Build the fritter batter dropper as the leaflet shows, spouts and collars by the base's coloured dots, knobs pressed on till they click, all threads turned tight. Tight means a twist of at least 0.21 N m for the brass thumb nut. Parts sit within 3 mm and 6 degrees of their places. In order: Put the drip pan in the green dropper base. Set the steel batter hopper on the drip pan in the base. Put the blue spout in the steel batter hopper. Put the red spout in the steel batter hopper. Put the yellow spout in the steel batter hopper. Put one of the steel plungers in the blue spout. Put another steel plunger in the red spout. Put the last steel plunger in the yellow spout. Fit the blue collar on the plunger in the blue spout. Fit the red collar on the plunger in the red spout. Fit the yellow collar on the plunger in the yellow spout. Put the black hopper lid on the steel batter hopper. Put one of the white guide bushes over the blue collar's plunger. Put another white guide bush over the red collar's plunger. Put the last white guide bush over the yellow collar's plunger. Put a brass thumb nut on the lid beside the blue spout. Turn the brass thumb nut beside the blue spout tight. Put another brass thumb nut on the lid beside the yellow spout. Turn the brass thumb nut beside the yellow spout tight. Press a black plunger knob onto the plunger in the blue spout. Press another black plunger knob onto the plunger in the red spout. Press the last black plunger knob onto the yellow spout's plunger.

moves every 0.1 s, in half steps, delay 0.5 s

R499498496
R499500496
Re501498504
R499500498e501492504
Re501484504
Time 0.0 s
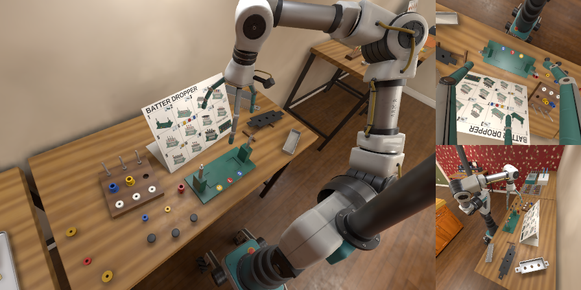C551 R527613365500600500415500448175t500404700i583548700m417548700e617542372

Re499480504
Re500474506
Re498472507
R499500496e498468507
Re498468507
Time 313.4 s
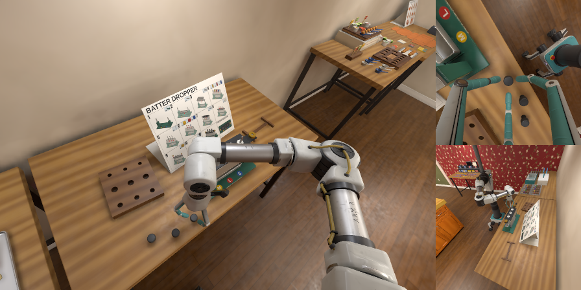C551 R506680307500600500463500407041t500473699i524513699m477514699e594601318

R499514498500498500500
R497528497
R499536496
R499532496
R501520496
hold
R499500498
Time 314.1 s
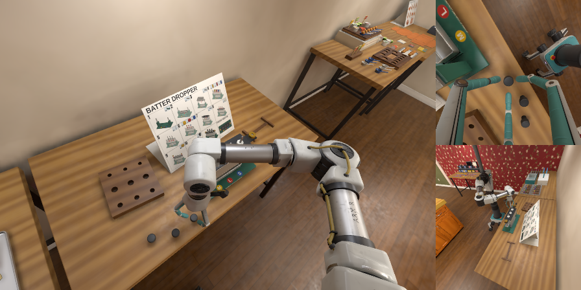C551 R506681307500600500463500407041t500473699i524513699m477514699e594601318

hold
hold
hold
Rt500502500i498499500m502499500
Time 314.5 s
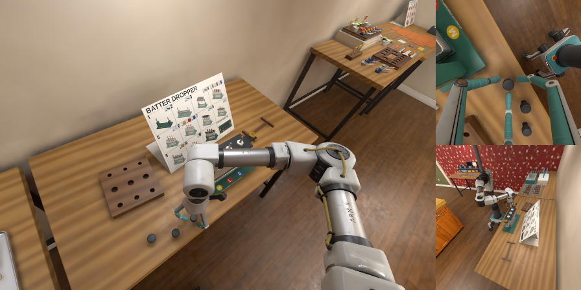C551 R506687307500600500463500407041t500473699i524513699m477514699e593603318

Rt500507500i493496500m507496500
Rt500511500i490494500m510494500
Rt500501500i498499500m502498500
Rt500507498i491495497m509494497
Rt500513495i483491493m517490493
R501494498t500518494i478487491m522488491
R501470498t500516495
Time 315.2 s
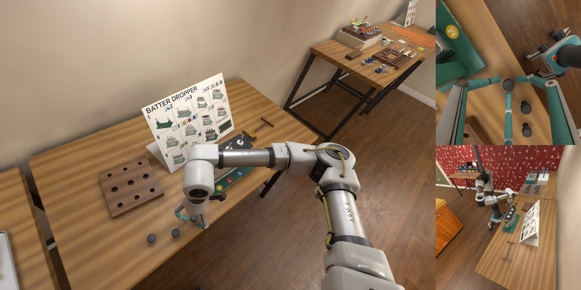C551 R506687307500600500463500407036t500476699i521512699m479513699e593603318

R501440498m521488492
R503400503i479488492
R509370512
R521358532e531452494
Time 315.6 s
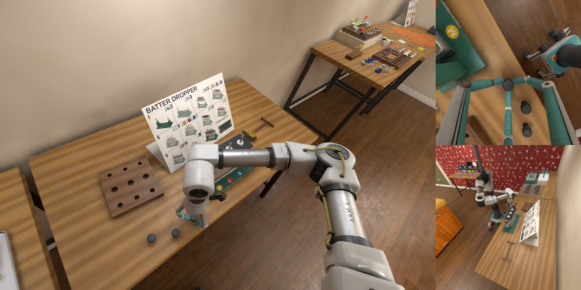C551 R506687307500600500463500407022t500482698i515509698m485508699e593603318

R535360553499498498500
R547372575
R556384589
R563398599500498500500
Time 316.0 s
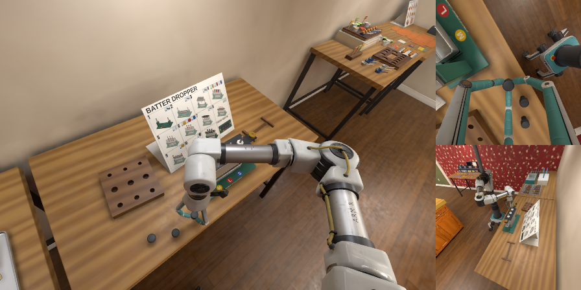C551 R506678308500600500463500407021t500483698i515508698m485509698e594601318

R567408606
R573418613
R574426617501498498500
R575432619
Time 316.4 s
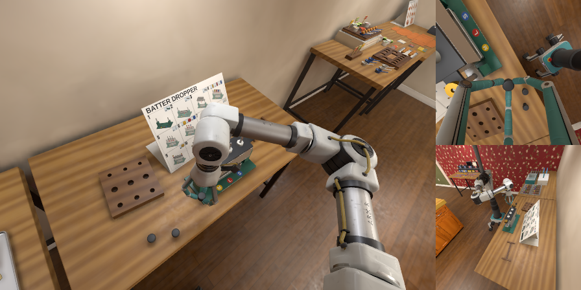C551 R511653317500600500464500407021t500483698i515508698m485509699e599593317

R573440619502498499500t500514496i478489491m521487491
R568452608502498499500e496484499
R559464592e492484502
R542478565
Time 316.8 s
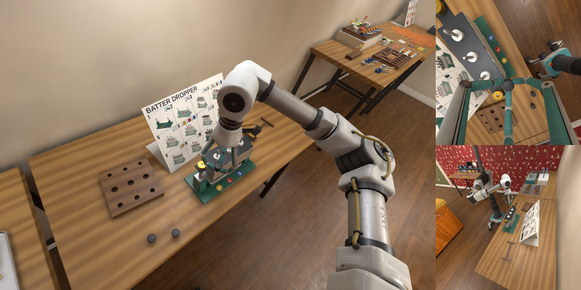C551 R523636337499600499465499406021t500483698i515508698m485509699e606589314

R525488541
R513494519
R506496507
hold
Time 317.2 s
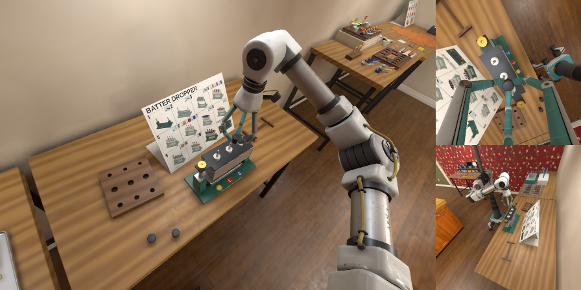C551 R537625359499600499466499406021t500483698i514509698m485508698e606587314

R499498498
hold
hold
hold
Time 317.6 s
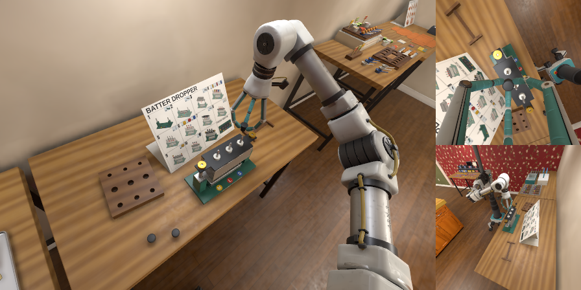C551 R543623369500600499467499406021t500483698i514509698m485508698e605585314

R503512495502498499500
R507528496i479489492m522489491
R509542496
R507544496
R503536495
R499524496
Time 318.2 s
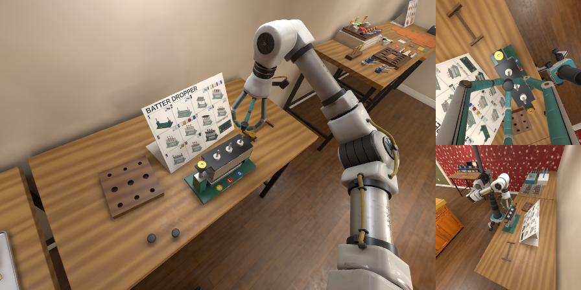C551 R543623369500600500467500406021t500483698i514509698m485508698e605585314

R499512496
hold
hold
hold
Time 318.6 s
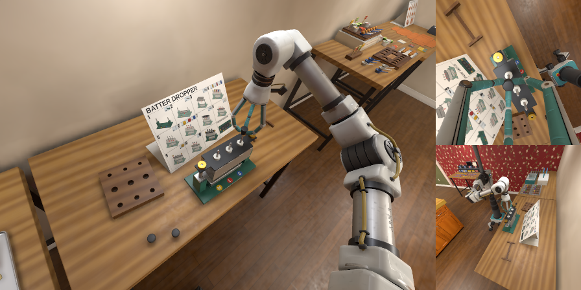C551 R544630369500600501467501405021t500483698i514509698m485509698e608587313

R499510496
R499522496
R501528496
R501526498
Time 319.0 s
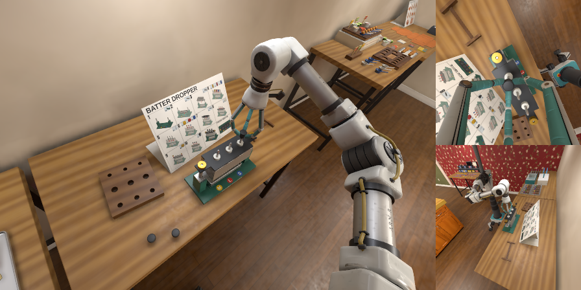C551 R544633369500600500467500405021t500483698i514509698m485509698e609588313

R502528499
Rt500515495i480488492m520488492
hold
hold
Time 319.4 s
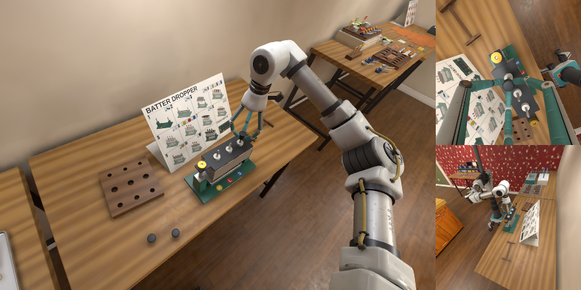C551 R544635369500600501467500405021t500483698i514509698m485509698e609588313

hold
R502512499t500508498i490494497m511494497
R502502499t500500501i500500501m500500501
R502496499t500499500i501500500m499500500
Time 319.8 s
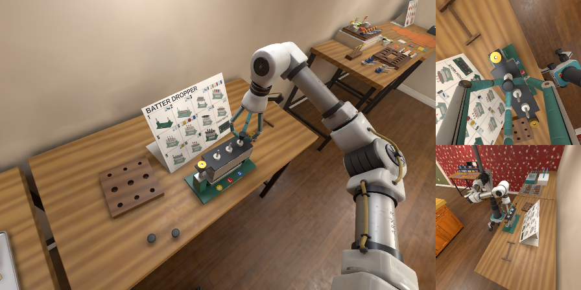C551 R544636369499600501467501405021t500483698i514508698m485508698e609589312

R500492500t500498500i501501500m499501500
R499490496t500498499i501501499m499501499
R498484494t500498500i502501500m498501500
R500466494t500495501i505503501m495503501
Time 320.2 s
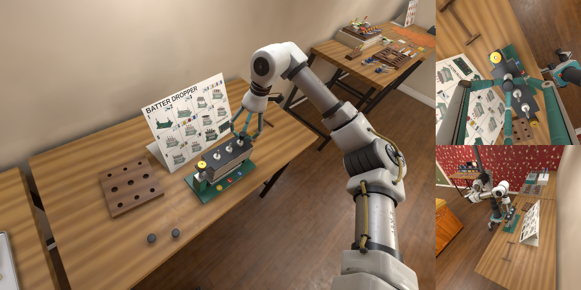C551 R544636369500600501467501405022t500482697i515508698m485508698e609589312

R498446492t500495501i506504501m494503501
R492442486t500496501i505503501
R482452472t500498501m498502501
R462482444t500498501
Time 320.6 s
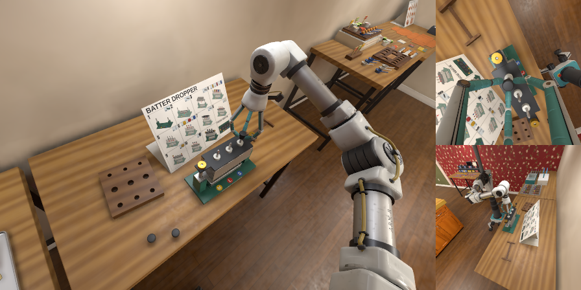C551 R544635370500600500467500405027t500479697i517509698m483510698e609589313

R443512416m499501500
R429536395
R422548386e502510501
R419556383e495508503
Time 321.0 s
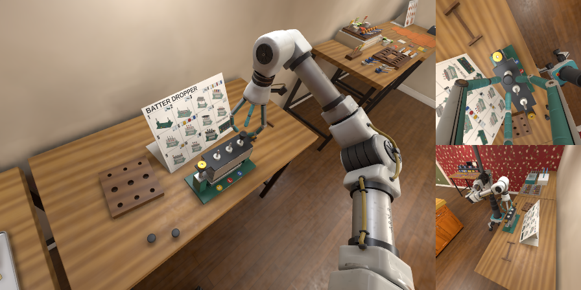C551 R544627368500600500467500405039t500474699i523513699m477513699e607587313

R419560383
R419564383
R420568387
R423570388
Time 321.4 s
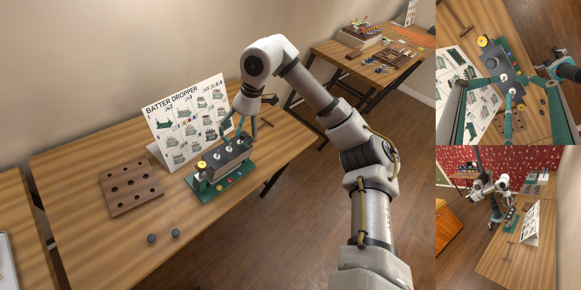C551 R533630354500600501467501405041t500473699i523513699m476514699e607588314

R423572388
R425576389
R426580393e437524519
R429586397
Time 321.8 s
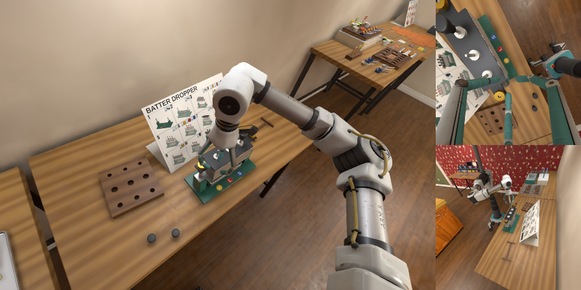C551 R519642333501600501467502405042t500473699i523513699m476514699e604590315

R433590404
R446588419
R459578440499500502500
R478558464
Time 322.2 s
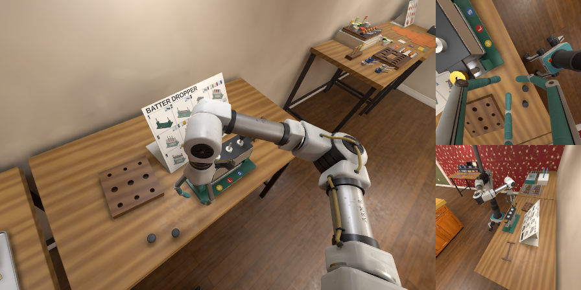C551 R505656313501600501467501405042t500473699i523513699m476514699e593594319

R489538480
R496520491
R497510497
hold
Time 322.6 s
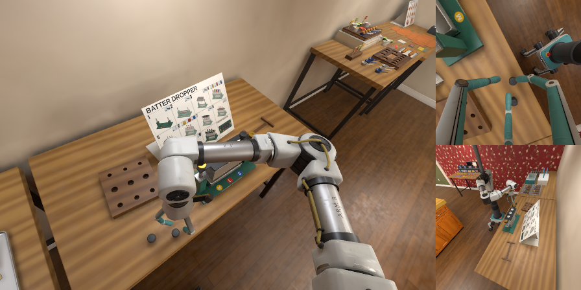C551 R493672297501600501467501405042t500473699i523513699m476514699e579600322

R501500498
hold
hold
hold
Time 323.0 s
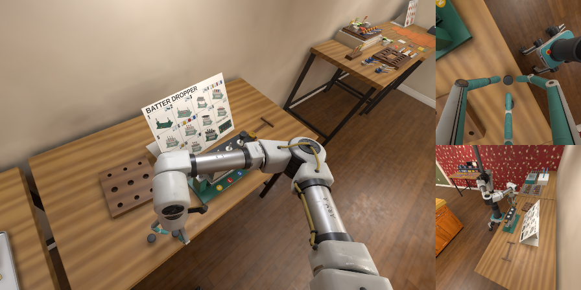C551 R491679293500600500467500406042t500473699i523513699m476514699e575604322

R499514498
R499530498
R499540498499502498500
R499534498
R501520496500500500500
R501508496
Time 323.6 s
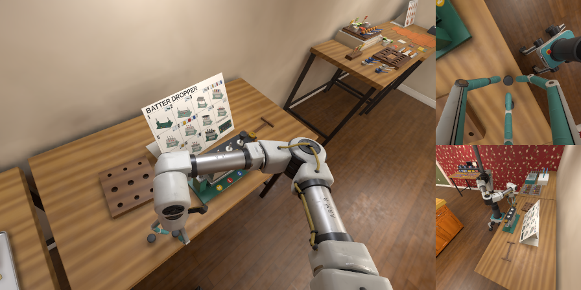C551 R491680293500600500467500406042t500473699i523513699m476514699e575604322

hold
R499498498
hold
hold
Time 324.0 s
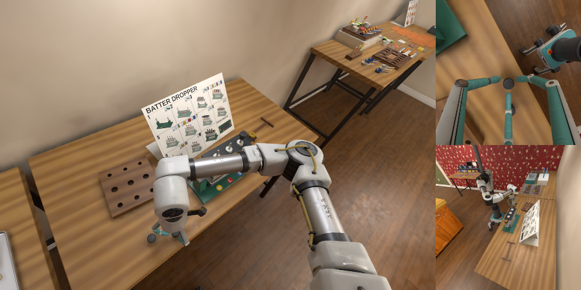C551 R491686294501600500467500406042t500473699i523513699m476514699e574607321

hold
Rt500506500i496498500m504497500
Rt500511500i491495500m509495500
Rt500511500i491495500m510494500
Rt500503499i496498499m504498499
Rt500508497i490494496m511494496
Rt500515494i481489492m519489492
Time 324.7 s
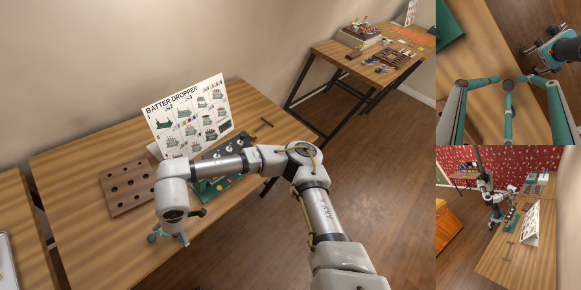C551 R491687293500600500467500406042t500473699i523513699m476514699e575608321

Rt500517494i479488492m521488492
hold
R501484498t500515495m521487491
R502458499
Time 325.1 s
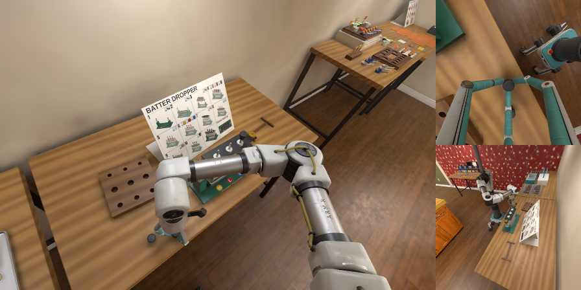C551 R491687293500600500467500406024t500482700i516509699m483510700e575608321

R509422512e521464503
R523392533e537448501
R538376556
R550376574
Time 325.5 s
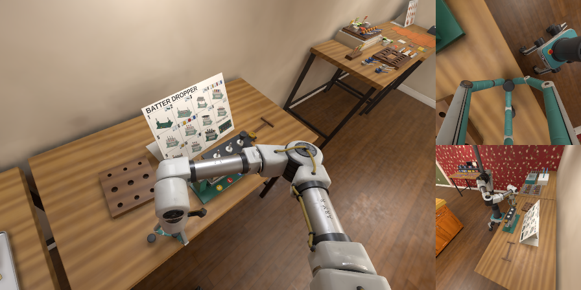C551 R491687293500600500467500406021t500484698i515508698m484509699e575608321

R558382586
R560388594
R563394599
R564400601
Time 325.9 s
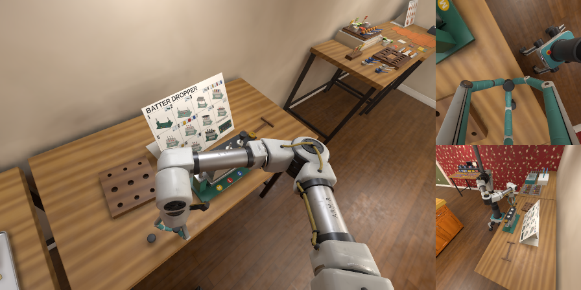C551 R492676296500600500467500406021t500484698i515508698m484509699e578602322

R567404604501502498500
R567408606
R570414610
R573418611
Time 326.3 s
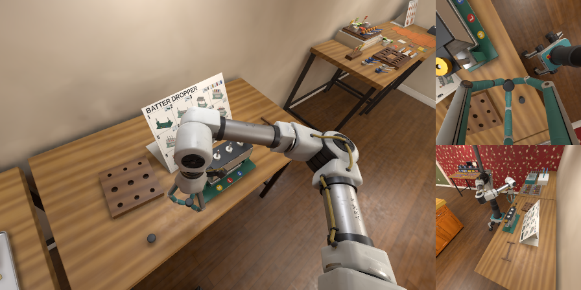C551 R502654312500600500467500406021t500484698i515508698m484509699e590594320

R570428608
R563442597e507480494
R549464576
R534484549
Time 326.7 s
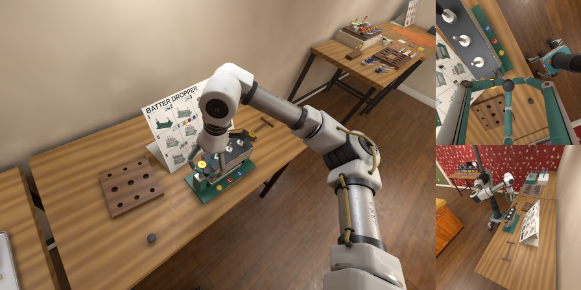C551 R514637332500600499466500406021t500484698i515508698m484509699e598589317

R519498526
R509504510
hold
R499500496
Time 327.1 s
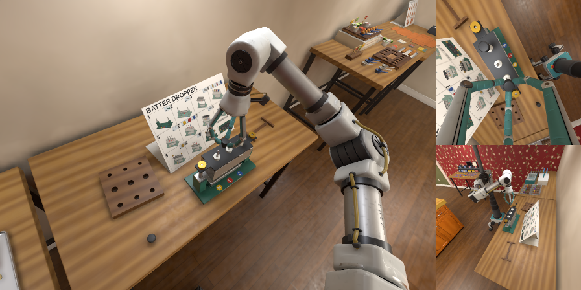C551 R527624352500600499466499406021t500484698i515508698m484509699e601586316

hold
R499498496
hold
hold
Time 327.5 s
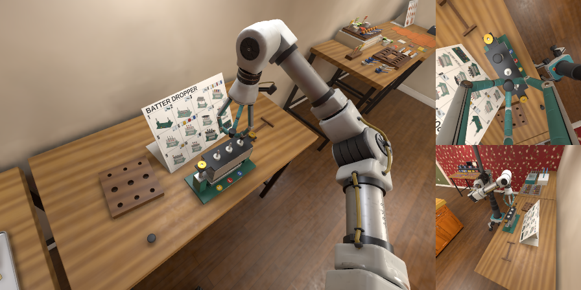C551 R532622359500600500466500406021t500484698i515508698m484509699e601585316

R503514497
R508530498501502502500
R508542500
R508544498t500514496i479489492
R503536497
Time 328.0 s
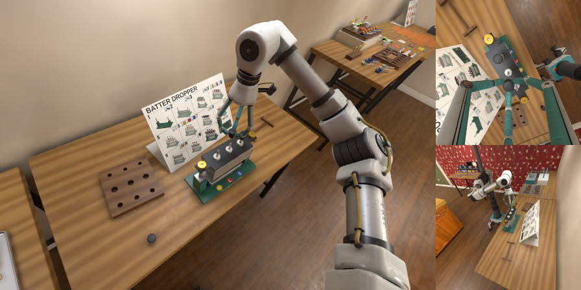C551 R532623360501600500466500406021t500484698i515508698m484509699e601585316

R499526496
R499512498
hold
hold
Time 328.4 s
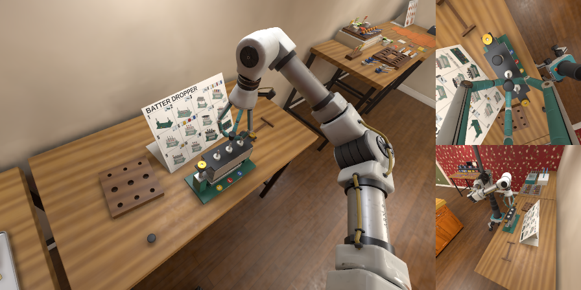C551 R533628360500600500465500406021t500484698i515508698m484509699e603586315

hold
R501508496
R501522496i480489492m522489491
R501530496
